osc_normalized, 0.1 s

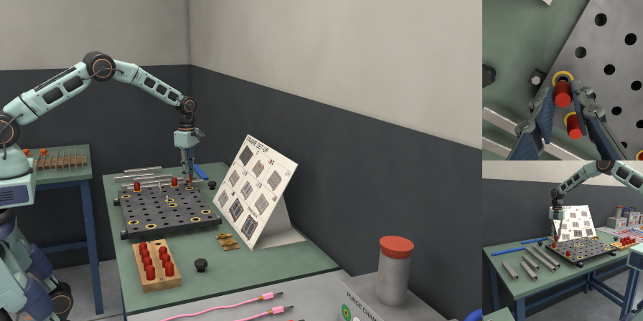R 652 99 900, 0 0 -100, -74 -68 0, 23. Base. Camera 215 -1489 1454, 37 88 -29, 92 -39 -1

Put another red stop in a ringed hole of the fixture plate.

[0.001, -0.006, -0.015, 0.000, 0.000, 0.000, 1.00, 0.000, 0.000, 0.000]
